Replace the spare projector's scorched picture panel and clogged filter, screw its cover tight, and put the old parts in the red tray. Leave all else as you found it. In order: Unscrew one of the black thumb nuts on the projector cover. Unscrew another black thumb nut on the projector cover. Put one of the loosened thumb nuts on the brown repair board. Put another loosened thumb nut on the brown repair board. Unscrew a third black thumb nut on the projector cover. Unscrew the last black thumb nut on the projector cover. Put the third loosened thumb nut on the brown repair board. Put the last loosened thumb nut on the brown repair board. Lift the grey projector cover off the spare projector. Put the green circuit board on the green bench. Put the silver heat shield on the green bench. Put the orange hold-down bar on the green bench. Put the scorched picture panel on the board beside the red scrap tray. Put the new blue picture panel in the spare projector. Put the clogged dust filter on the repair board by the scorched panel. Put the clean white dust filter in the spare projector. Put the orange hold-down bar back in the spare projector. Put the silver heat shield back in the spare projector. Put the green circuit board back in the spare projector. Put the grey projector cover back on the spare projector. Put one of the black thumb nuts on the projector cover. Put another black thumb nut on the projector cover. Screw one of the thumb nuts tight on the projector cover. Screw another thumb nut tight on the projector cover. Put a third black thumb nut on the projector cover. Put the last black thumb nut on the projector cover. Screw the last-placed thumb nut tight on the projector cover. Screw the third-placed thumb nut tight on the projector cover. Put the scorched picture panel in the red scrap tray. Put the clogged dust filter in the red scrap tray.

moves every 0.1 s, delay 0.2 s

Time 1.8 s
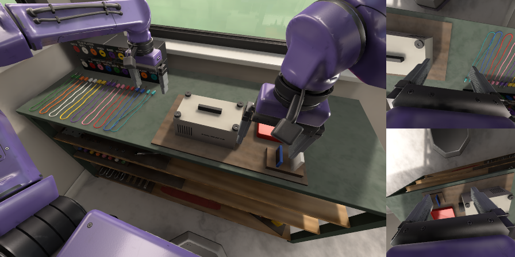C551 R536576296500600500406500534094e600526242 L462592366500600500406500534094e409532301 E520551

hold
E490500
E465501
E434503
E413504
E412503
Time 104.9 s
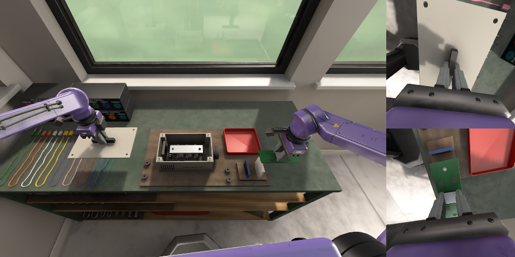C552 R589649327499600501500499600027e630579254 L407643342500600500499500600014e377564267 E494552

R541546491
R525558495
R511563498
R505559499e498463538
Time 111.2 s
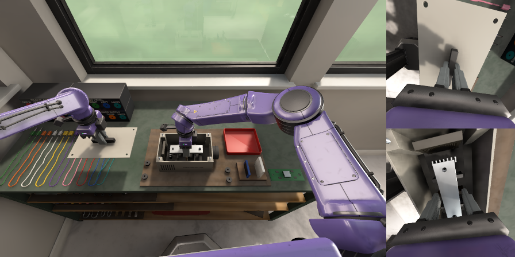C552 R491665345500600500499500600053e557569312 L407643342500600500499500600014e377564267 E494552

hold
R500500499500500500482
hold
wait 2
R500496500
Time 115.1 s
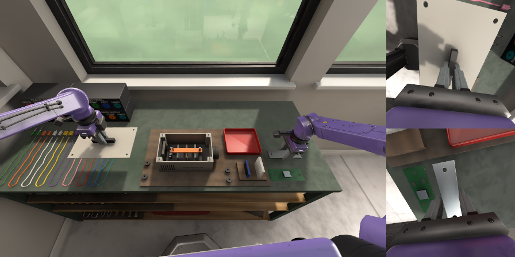C552 R606678344500600499499501600039e619572280 L407643342500600500499500600014e377564267 E494552

R500511500
R500506499
hold
hold
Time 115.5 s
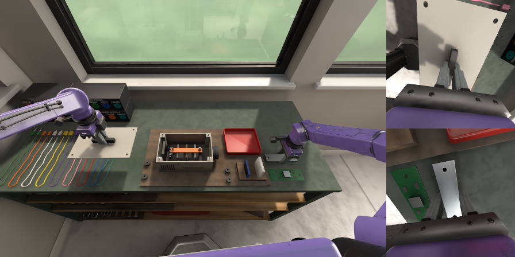C552 R606685344500600500499500600039e618574282 L407643342500600500499500600014e377564267 E494552

hold
R500500500500500500515
hold
hold
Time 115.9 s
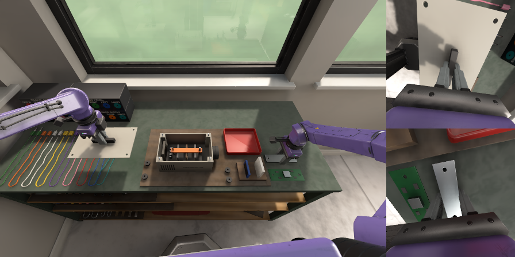C552 R606685344500600500499500600053e618574282 L407643342500600500499500600014e377564267 E494552

hold
R500496500
R500490500
R496478500
R489464499
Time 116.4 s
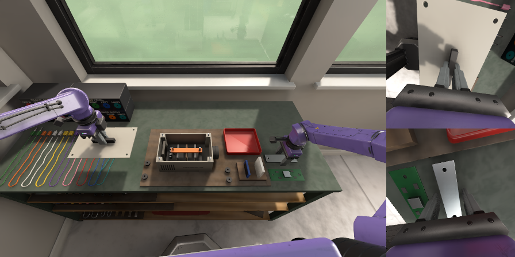C552 R606684344500600500499500600054e618574282 L407643342500600500499500600014e377564267 E494552

R480453500
R471446500
R462446500
R455449500
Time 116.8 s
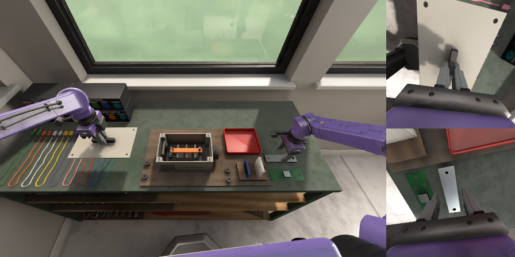C552 R600670344500600500499500600054e621568277 L407643342500600500499500600014e377564267 E494552

R448457500500500500497
R442467500
R437477500
R434486500
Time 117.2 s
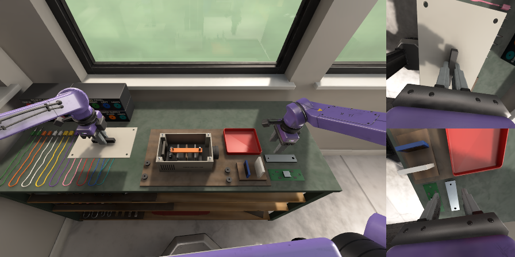C552 R583654344500600501499499600051e619561278 L407643342500600500499500600014e377564267 E494552

R432492500500500500495
R431494500
R431495500
R431495500
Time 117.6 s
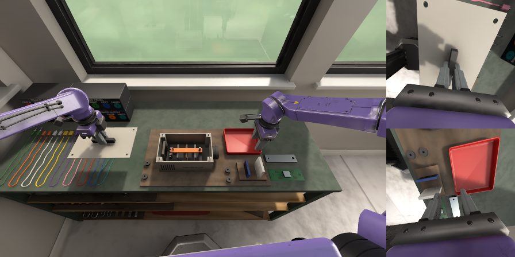C552 R560650344501600500499500600046e609556288 L407643342500600500499500600014e377564267 E494552

R431496500500500501496
R431496500
R431496500
R431495500
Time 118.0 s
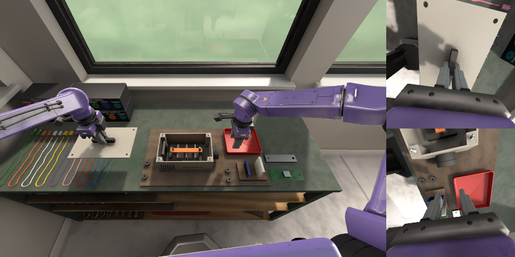C552 R536649344501600500499500600042e595554299 L407643342500600500499500600014e377564267 E494552

R431495500500500501495
R431495501
R433496501
R437496501
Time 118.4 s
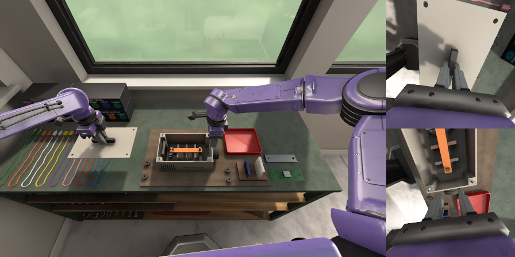C552 R513647344501600500499500600037e578555307 L407643342500600500499500600014e377564267 E494552

R447497500
R461497500
R476498501500500501497
R489498501
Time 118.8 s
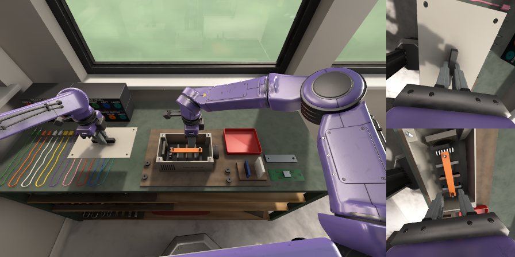C552 R494646344500600500500500600037e563557310 L407643342500600500499500600014e377564267 E494552

hold
hold
hold
R500500500
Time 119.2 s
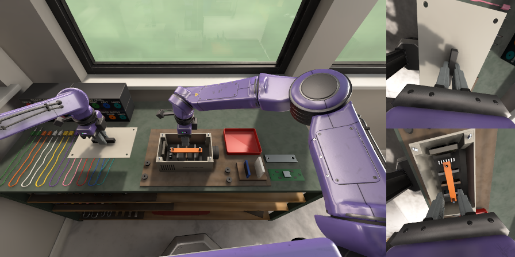C552 R490645345500600500499500600034e560558310 L407643342500600500499500600014e377564267 E494552

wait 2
R501506500
R501515500
R501529500
R500539500
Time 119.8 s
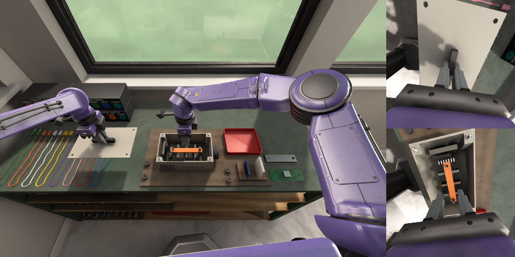C552 R490647345500600500500500600034e560559311 L407643342500600500499500600014e377564267 E494552

R500541499
R500537499501500500500
R500529500
R501522499
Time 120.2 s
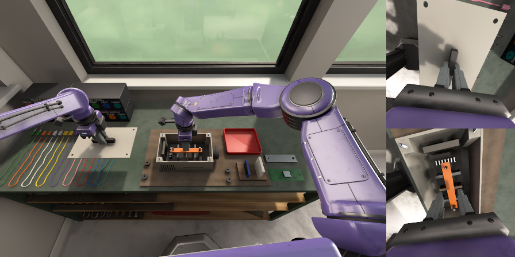C552 R490659345500600499500501600034e558567312 L407643342500600500499500600014e377564267 E494552

R500514499
hold
R500502500
hold
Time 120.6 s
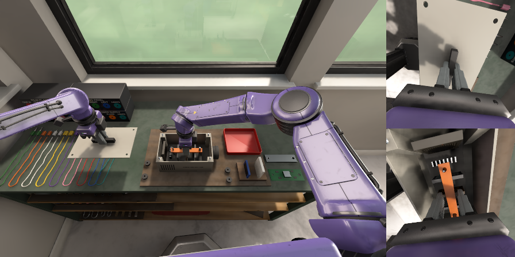C552 R491666344500600500500500600034e556570312 L407643342500600500499500600014e377564267 E494552

hold
R500499500500500500482
hold
hold
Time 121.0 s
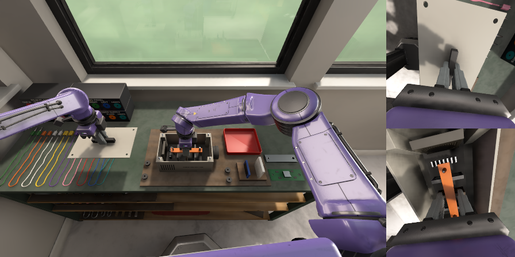C552 R491667345500600500500500600021e556570312 L407643342500600500499500600014e377564267 E494552

hold
R501496500500500500494
R501490500
R501481500
R500472499
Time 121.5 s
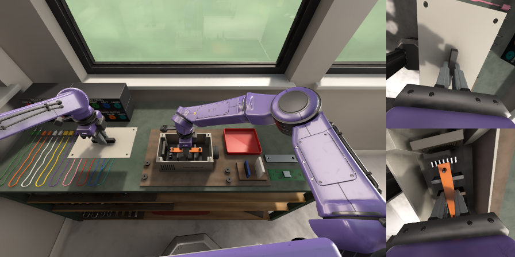C552 R491665345500600500500500600021e557569312 L407643342500600500499500600014e377564267 E494552

R503463500
R510454500
R524458503e524471493
R542473505e535478492
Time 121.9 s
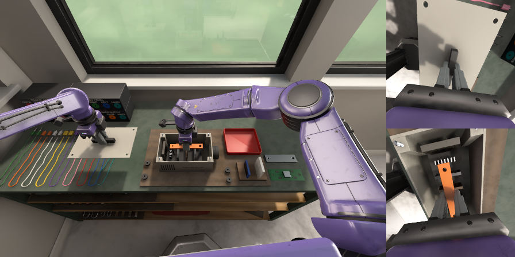C552 R492654345500600501500499600021e560563311 L407643342500600500499500600014e377564267 E494552

R557489507e544487491
R565498509e548492489
R567501509
R567502509
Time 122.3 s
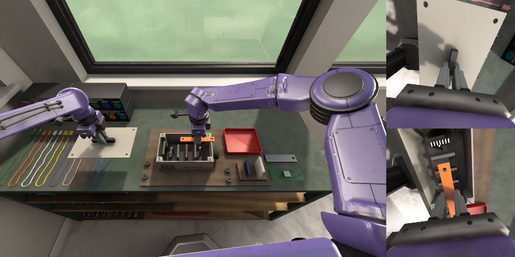C552 R508647347500600501499499600021e574556308 L407643342500600500499500600014e377564267 E494552

R567502508
R567502509
R567502509
R567502509
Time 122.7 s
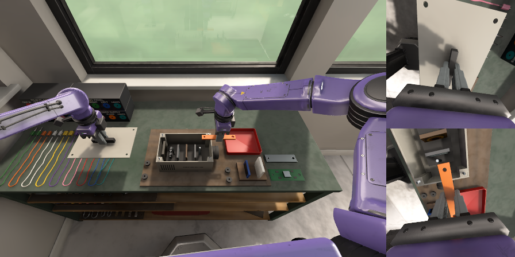C552 R531648350500600500500500600021e590556302 L407643342500600500499500600014e377564267 E494552

R566501509
R566502508
R566501508
R567502508
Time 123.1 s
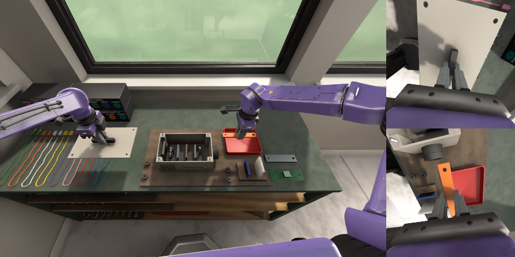C552 R554648354499600500499500600021e602557295 L407643342500600500499500600014e377564267 E494552

R567501509
R567502509
R566502509
R566503509
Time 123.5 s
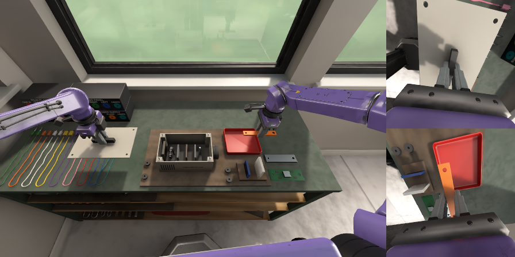C552 R577649357499600500499500600021e611559288 L407643342500600500499500600014e377564267 E494552

R562511508
R556525507
R542541505
R526554504
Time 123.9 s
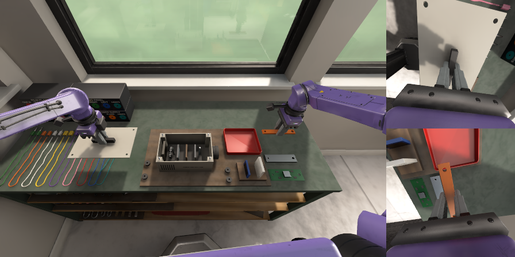C552 R599653360499600500499500600021e615563285 L407643342500600500499500600014e377564267 E494552

R511560502
R503560501
R499551500
R499539499
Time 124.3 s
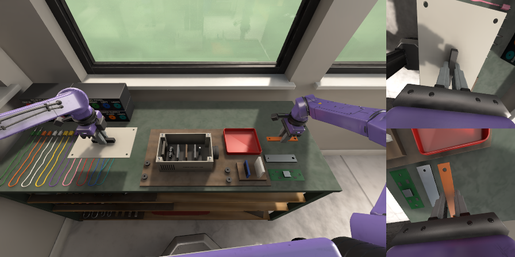C552 R606672361500600499499501600021e612572290 L407643342500600500499500600014e377564267 E494552

R498527500
R499519499
R499513500
hold
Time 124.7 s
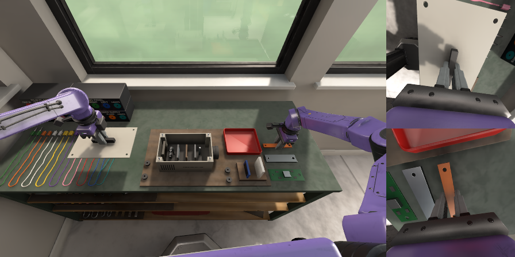C552 R605683361500600500499500600021e609579293 L407643342500600500499500600014e377564267 E494552

hold
hold
R500500500
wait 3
R500500500500500500514
hold
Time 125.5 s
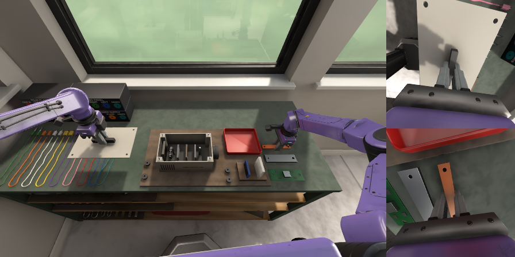C552 R606685361500600500500500600021e609580293 L407643342500600500499500600014e377564267 E494552

hold
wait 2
R500495499
R499488499
R495475499500502500500
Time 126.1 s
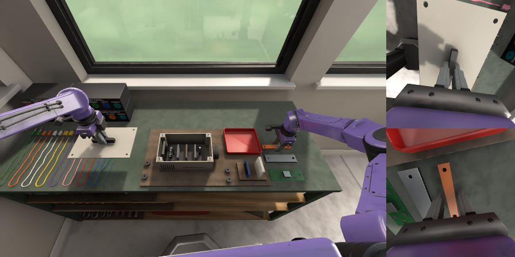C552 R606685361500600500500500600035e609580293 L407643342500600500499500600014e377564267 E494552

R489464498500504500500
R479454497500507500500
R471450495500511500500
R462450495500512500500
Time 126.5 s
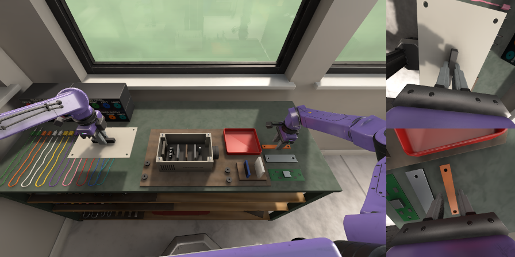C552 R603676360500600500502500600035e611573290 L407643342500600500499500600014e377564267 E494552

R456452493499513500500
R451460493499513500500
R450470493499514500500
R455482494500516500500
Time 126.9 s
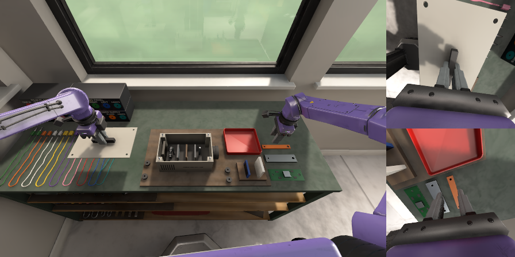C552 R590659359500600501516499599035e612564288 L407643342500600500499500600014e377564267 E494552

R463491495500519500497
R462496494500522500500
R456498493500523501500
R447499492500524501500
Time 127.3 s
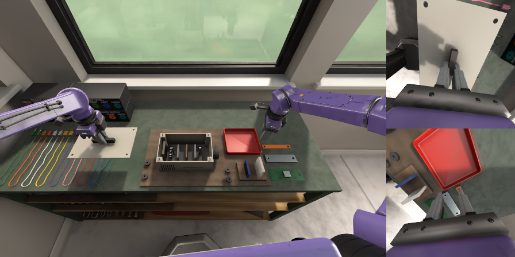C552 R575653357501600500536500593032e609560290 L407643342500600500499500600014e377564267 E494552

R442499492500524501497
R440499492500524500500
R440499491500523500500
R440500491500523500500
